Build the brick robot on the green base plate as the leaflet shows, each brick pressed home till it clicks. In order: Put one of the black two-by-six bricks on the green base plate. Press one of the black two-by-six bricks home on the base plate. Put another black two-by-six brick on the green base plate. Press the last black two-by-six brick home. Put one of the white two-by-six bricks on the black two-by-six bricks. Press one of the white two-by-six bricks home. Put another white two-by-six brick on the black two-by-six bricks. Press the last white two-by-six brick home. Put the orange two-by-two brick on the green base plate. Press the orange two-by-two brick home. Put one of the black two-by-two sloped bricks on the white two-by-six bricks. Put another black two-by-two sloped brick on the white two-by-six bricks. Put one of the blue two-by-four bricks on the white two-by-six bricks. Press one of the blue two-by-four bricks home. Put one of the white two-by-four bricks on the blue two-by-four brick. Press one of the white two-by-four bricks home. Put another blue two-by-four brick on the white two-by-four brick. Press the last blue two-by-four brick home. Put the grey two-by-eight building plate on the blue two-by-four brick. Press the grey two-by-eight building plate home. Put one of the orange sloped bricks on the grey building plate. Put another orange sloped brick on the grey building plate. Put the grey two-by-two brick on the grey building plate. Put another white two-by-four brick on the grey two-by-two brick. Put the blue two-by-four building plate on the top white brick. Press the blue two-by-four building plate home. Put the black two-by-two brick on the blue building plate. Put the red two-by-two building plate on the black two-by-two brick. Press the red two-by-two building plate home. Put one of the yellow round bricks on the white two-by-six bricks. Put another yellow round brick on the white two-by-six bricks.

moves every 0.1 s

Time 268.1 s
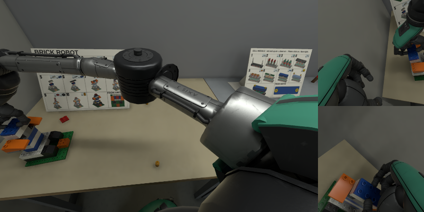C544 R389585306508600502403508478015t518525608i517565607m506545562r490543556l478542551e491534306 L380547264500600500564500423021t515479624i515428625m507457574r490460566l478461560e387530166 E466540

R499500501500500499500
R499500501501499496500
R499500500501499495500
R499501500501500497500
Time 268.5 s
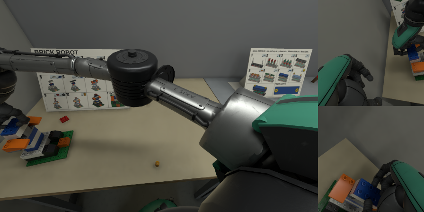C544 R389585307512599503403512477015t517525608i518565607m506545562r490543556l478542551e489534303 L380547264500600499564500423021t515479624i515428625m507457574r490460566l478461560e387530166 E466540

R499501501
hold
R499501500
Rt499509494i501492498
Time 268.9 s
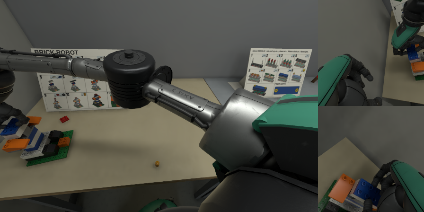C544 R388585307513599503403513477015t517525608i518565607m506545562r490543556l478542551e488534302 L380547264500600500564500423021t515479624i515428625m507457574r490460566l478461560e387530166 E466540

R500501499
R501501499
R501501500
R501501501
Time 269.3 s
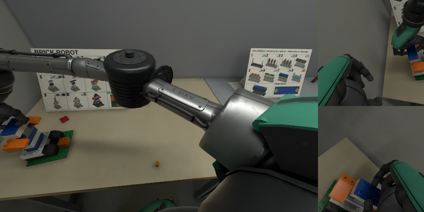C544 R389585306513599503403513477015t517525608i518565607m506545562r490543556l478542551e488534302 L380547264500600499564499423021t515479624i515428625m507457574r490460566l478461560e387530166 E466540

hold
R500501501
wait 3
R499503500
R499506500
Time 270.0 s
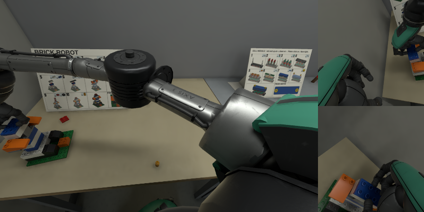C544 R389585307513599503403513477015t517525608i518565607m506545562r490543556l478542551e488534302 L380547264500600500564500423021t515479624i515428625m507457574r490460566l478461560e387530166 E466540

R500508500
R499500500
R499499500
hold
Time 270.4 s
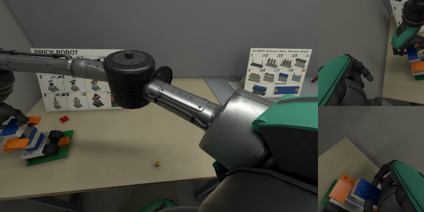C544 R389585306513599503403513477015t517525607i517566607m506545562r490543556l478542551e488534302 L380547264500600499564499423021t515479624i515428625m507457574r490460566l478461560e387530166 E466540

hold
hold
hold
hold
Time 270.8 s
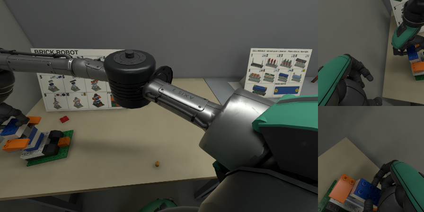C544 R389585306513599503403513477015t517525607i517566608m506545562r490543556l478542551e488534302 L380547264500600499564500423021t515479624i515428625m507457574r490460566l478461560e387530166 E466540

Rt501509495i501492499
Rt501506501i499498507m500500501
Rt501494512i498514516m500499504r500499502l500499501
Rt498477517i496532516m500499506r500497503l501499504
Rt499468514i499536508m500500506r500497506l501497504
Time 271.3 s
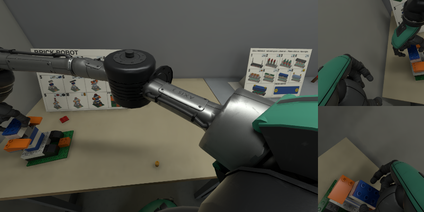C544 R389585307513599503403513477040t516511623i514589625m506544567r490541558l478541553e488534302 L380547264500600500564500423021t515479624i515428625m507457574r490460566l478461560e387530166 E466540

Rt499471504i501524500m500500506r500499505l501498507
Rt499483498m500500506r500500504
Rr500500502
Ri500503499r500500502l500500502
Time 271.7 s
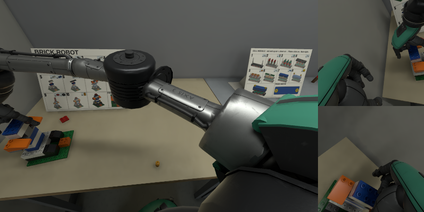C544 R389586306513599503404513477069t515488623i516602625m506544574r490540563l479539559e488534302 L380547264500600499564499423021t515479624i515428625m507457574r490460566l478461560e387530166 E466540

Rr500500502
Rr500500502
Rr500500502
Rt501506501i500498500
R500493500t500512501i499493501
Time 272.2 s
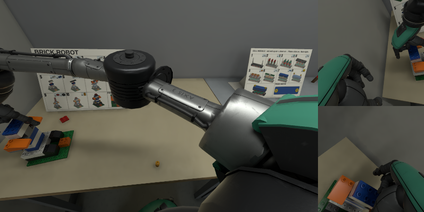C544 R389586306513599503404513477070t515489623i515604624m506544574r490540566l479539560e488534302 L380547264500600499564499423021t515479624i515428625m507457574r490460566l478461560e387530166 E466540

R501484500t500516501i499488501
R501480500t500513500i500490500
R500480500t500513500
R500487500500505500500t500514500i500493499
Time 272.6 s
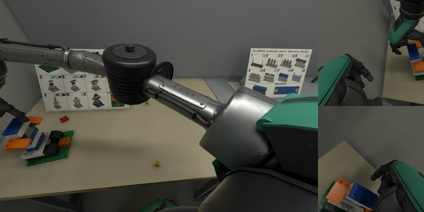C544 R389578307513599503403513477045t515507624i515590626m506544574r490540566l479539560e488531301 L380547264500600499564500423021t515479624i515428625m507457574r490460566l478461560e387530166 E466540

R500495500500512502500t500514500i500490500
R501499501500517503500t500512500i500489500
R501500500500519504500t500508500i500488500
R501500500500521504500t500501500i500488500
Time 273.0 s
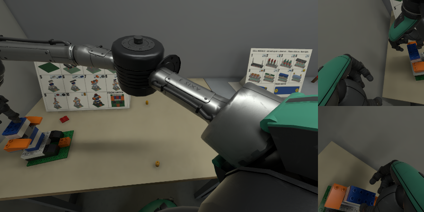C544 R389577307509600501400509500024t515522624i515578626m506544574r490540566l479539560e492528306 L380547264500600499564499423021t515479624i515428625m507457574r490460566l478461560e387530166 E466540

R501499500501523504500t500501500i500495500
R501499499501523504500t500498500e504499505
R500499499500521504500t501506499i501494499m500500499r500500499l500500499
R500500500500519504500t500502500i500497500m500500501r499500500l501500500
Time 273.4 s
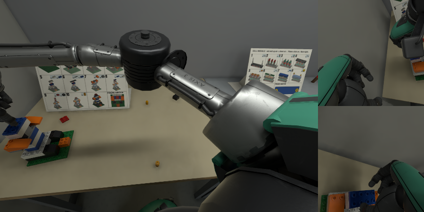C544 R389577306503600499406503533020t515522624i515571625m506544574r490540566l479539560e495527309 L380547264500600500564500423021t515479624i515428625m507457574r490460566l478461560e387530166 E466540

R500500500501517503500t500505499i500494499m500500499r500500499l500500499e500500499
R500499500500511502500t499499500i499501500m500500501r500500501l500500501
hold
R501500500t500498501
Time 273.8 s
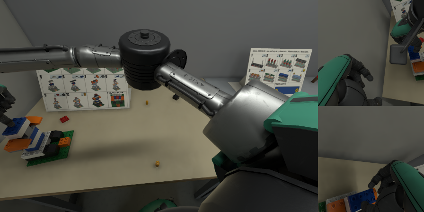C544 R389576306500600499413500548017t515524624i515569625m506544574r490540567l479539560e494527308 L380547264500600499564499423021t515479624i515428625m507457574r490460566l478461560e387530166 E466540

hold
Rt500501500i500499500l500500499
Rt500507500i500493500
Rt500512500i501489500
Rt501505499i501496499m500500499r500500499
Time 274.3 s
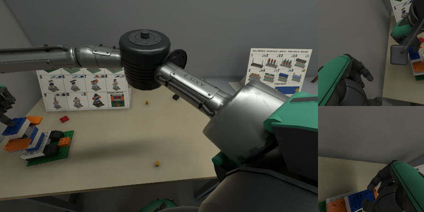C544 R389577307500600499412500548006t515532625i516562625m506544574r490540567l478539559e495527309 L380547264500600499564499423021t515479624i515428625m507457574r490460566l478461560e387530166 E466540

Rt501500500i500499500m500500499
Rt500502500i500497500m499500500
Rt500504499i500496499m500499500
Rt499500500i500499500m500500501
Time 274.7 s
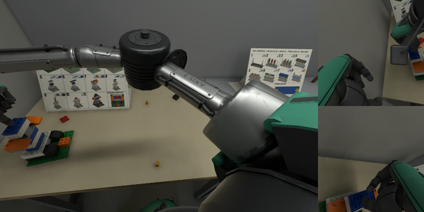C544 R389577306500600499412500548003t515533624i516559625m506543574r490540566l478539559e495527309 L380547264500600499564499423021t515479624i515428625m507457574r490460566l478461560e387530166 E466540

Rt500501500i500500501
Rt500506499i500495499m500500499r500500499
Rt500499500i500499500m500500499r500500501
Rt500501500i500498500
Rt500505498i501494498m500500499r500501499l501500499
R501500500t500499500i500501500m500500501r500501500l501500500
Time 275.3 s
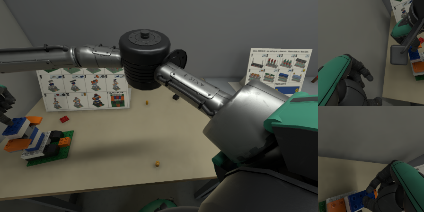C544 R389577306500600499412500548000t515536623i516556625m506543573r490540566l479539559e495527309 L380547264500600499564499423021t515479624i515428625m507457574r490460566l478461560e387530166 E466540

R503501500501500500500t501505499i501495499m500500499r500500499
R504502500t501508497i501492497m500500497r500500497l500500498
R503502500t501514495i502486494
R502503500t499496502i499506502m500500502r500500501l500500501
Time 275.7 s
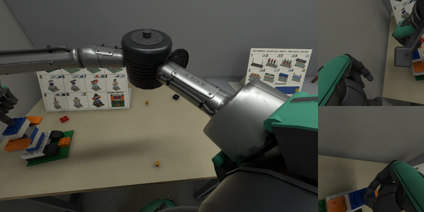C544 R390577307500600500413500548000t516541622i517551623m506544571r490540563l479539557e495527309 L380547264500600499564499423021t515479624i515428625m507457574r490460566l478461560e387530166 E466540

R501504500m500500502r500500502l500500502
R500505500m500500502
R500506500m500500501r500500501l500500501
R500507500i499506501
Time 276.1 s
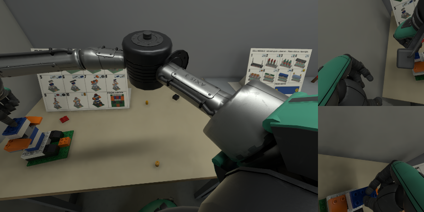C544 R390579307500600500412500548000t515536624i517554625m506543573r490540565l479539559e495528310 L380547264500600500564500423021t515479624i515428625m507457574r490460566l478461560e387530166 E466540

R500509501i499507501e499511501
R499510501i499508502e500513501
R499512501i499509503e499512500
R499514502t501499500i498510503e499510500
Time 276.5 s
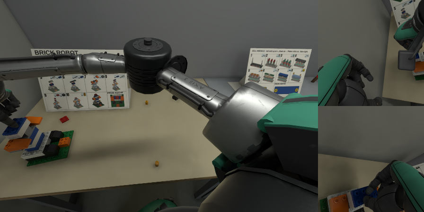C544 R390580306499600500412499548000t514537624i517553624m506543574r490540566l479539560e495531311 L380547264500600500564500423021t515479624i515428625m507457574r490460566l478461560e387530167 E466540

R499516502i498511503
R498518503t502498501i498512503
R498520503t503497502i498512503
R498522504t503496502
